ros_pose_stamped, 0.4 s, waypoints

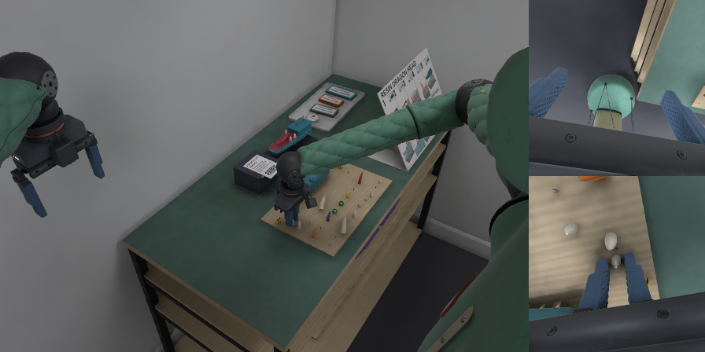R 666 -423 26, 0 0 -100, 7 100 0, 19. L 783 115 499, 0 0 -100, 0 -100 0, 110. Base. Camera 153 374 1007, 46 -60 -65, -81 -58 -4
right_pose: {position: {x: 0.6664, y: -0.4225, z: 0.0256}, orientation: {x: 0.034, y: 0.999, z: -0.002, w: 0.000}}
right_gripper: {position: 0.0190}
left_pose: {position: {x: 0.7829, y: 0.1152, z: 0.4987}, orientation: {x: -1.000, y: 0.000, z: 0.001, w: 0.001}}
left_gripper: {position: 0.1100}
base: {forward: 0.0000, left: 0.0000, turn_left: 0.000}

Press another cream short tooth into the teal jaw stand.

right_pose: {position: {x: 0.6662, y: -0.4231, z: 0.0257}, orientation: {x: 0.034, y: 0.999, z: -0.002, w: 0.001}}
right_gripper: {position: 0.0000}
left_pose: {position: {x: 0.7830, y: 0.1152, z: 0.4986}, orientation: {x: -1.000, y: 0.000, z: 0.001, w: 0.001}}
